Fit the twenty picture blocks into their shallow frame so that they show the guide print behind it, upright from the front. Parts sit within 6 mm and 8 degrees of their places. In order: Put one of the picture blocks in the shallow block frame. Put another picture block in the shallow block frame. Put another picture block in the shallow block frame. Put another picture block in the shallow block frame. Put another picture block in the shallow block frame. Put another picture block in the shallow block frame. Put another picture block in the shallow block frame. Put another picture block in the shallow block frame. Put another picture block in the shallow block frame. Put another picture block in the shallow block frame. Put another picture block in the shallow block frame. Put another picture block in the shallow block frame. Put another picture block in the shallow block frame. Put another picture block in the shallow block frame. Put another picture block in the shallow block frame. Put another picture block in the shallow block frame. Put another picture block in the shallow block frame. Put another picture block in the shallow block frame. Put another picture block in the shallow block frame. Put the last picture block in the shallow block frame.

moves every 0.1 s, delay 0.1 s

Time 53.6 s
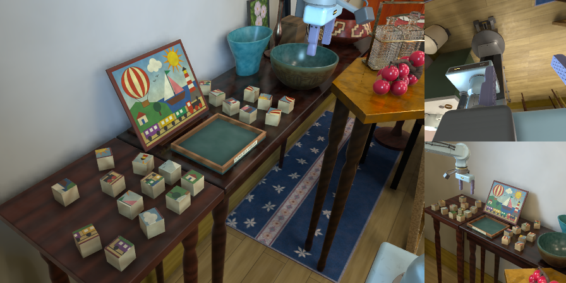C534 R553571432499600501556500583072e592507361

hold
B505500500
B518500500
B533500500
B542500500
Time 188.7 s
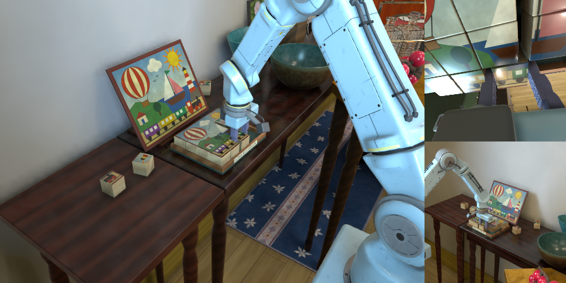C534 R518644456499600500558500581041e547532410

hold
hold
R500495500
R500488500
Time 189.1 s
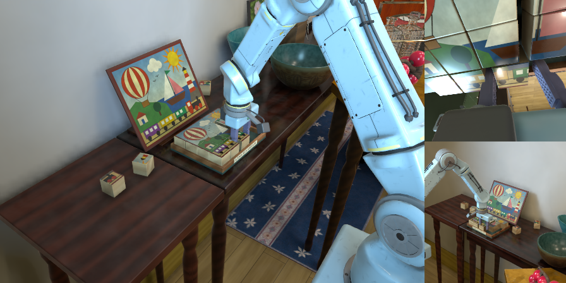C534 R518644456499600500558500581048e548532410

R500479500
R500474501
R503476507500496498500
R507483516499492497500
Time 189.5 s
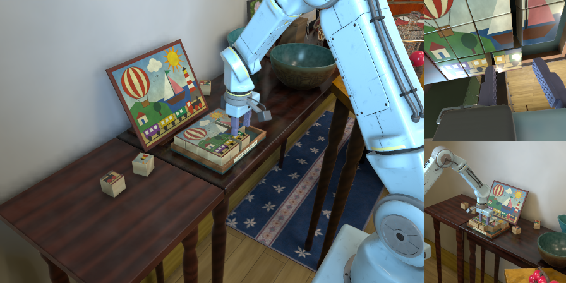C534 R518635456499600500558500582048e550528406

R512492531499484495500
R517498545499476492500
R518500557500469490500
R517500565502464489500
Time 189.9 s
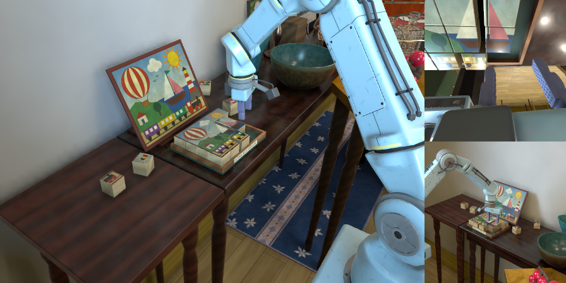C534 R524631472509600501531496595048e551532412

R512500566504462488500
R506500566506461488500
R499499564507461490500
R492499561509461491500
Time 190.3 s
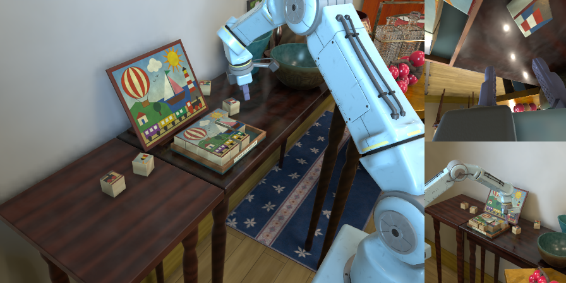C534 R528631501522596517473490596048e550546425

R484500558511461492500
R477500554512462494500
R469502552513462496500
R463505548513462498500
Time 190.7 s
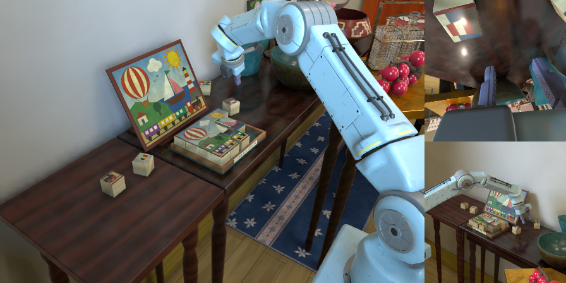C534 R520630526515589544424483562048e548559434

R462508539512467500500
R463509532510471502500
R471507522508479502500
R482505513505488502500
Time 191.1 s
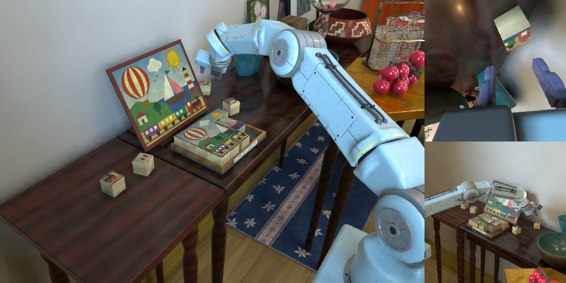C534 R505634542492581558404477518048e548575441

R489502505503494501500
hold
hold
hold
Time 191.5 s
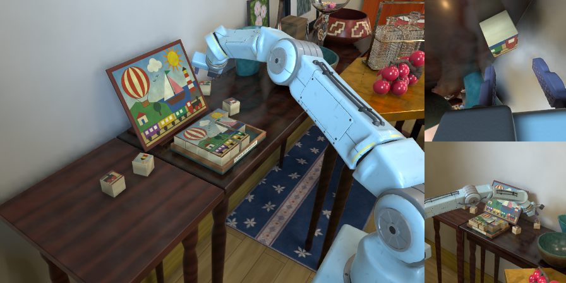C534 R501635544486578561403476510048e548581443

hold
R499502502
R498505504500499501500
R498509505
R500511504500499500500
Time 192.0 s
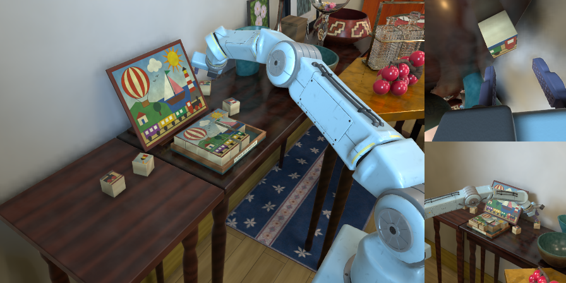C534 R500635545485578561404475509048e548583443

R499513502
R500513500
R500513500
R500513500
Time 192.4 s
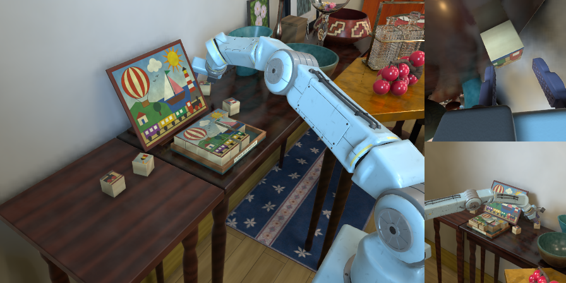C534 R500641546485578561404475508048e547588444

R500511500
R500508500
R500504500
R500501500
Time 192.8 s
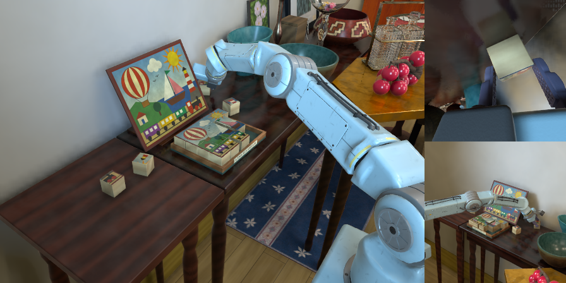C534 R500646546485578560403475508048e547591445

hold
hold
R500500500500500500460
R500500500500500500460
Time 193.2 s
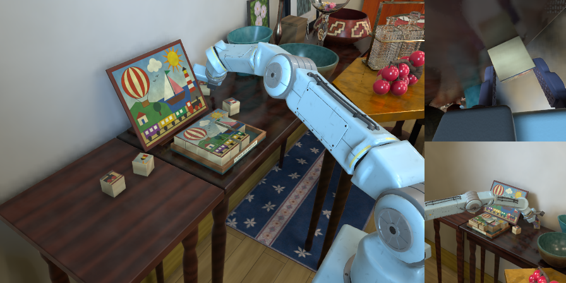C534 R500646546485578561404475508048e547591445

R500500500500500500460
R500501500499500500490
R500501500499500500490
R500502500500500500490
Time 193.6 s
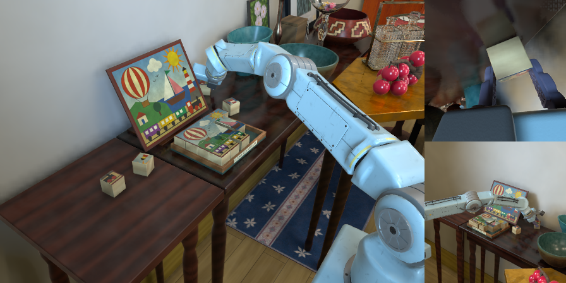C534 R500645546485578560404475508042e547591445

R500499500500500500490
R500492500
R503482497500503499500
R509470492500508499490
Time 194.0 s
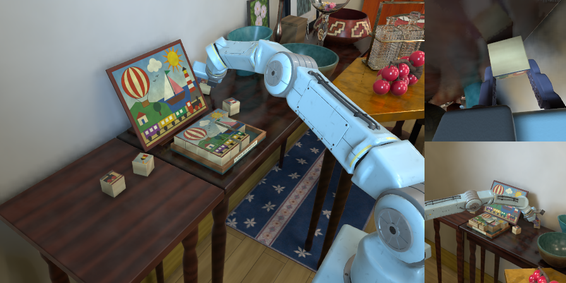C534 R501643546485578560404475509039e547589445

R518466483499515498490
R527473474499522497490
R533482466499528497500
R538490457498536496500
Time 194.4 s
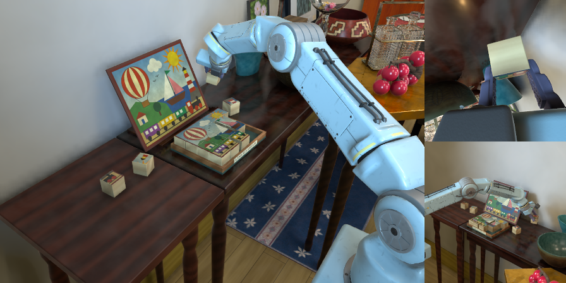C534 R509631537503579561408478533039e546571439

R541496448496544495500
R536499442496546495500
R530500440495546495500
R523500438494547496500
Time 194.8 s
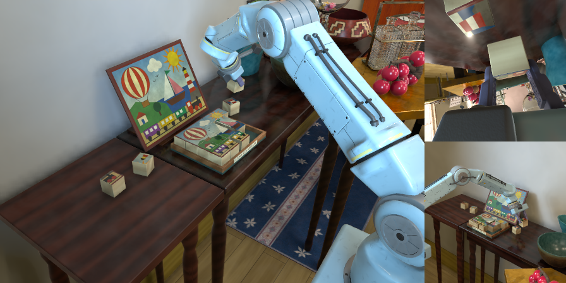C534 R526629514542581542446485583039e538556427

R515501438494545498500
R508501435494546499500
R501501434494545499500
R494501440494541500500
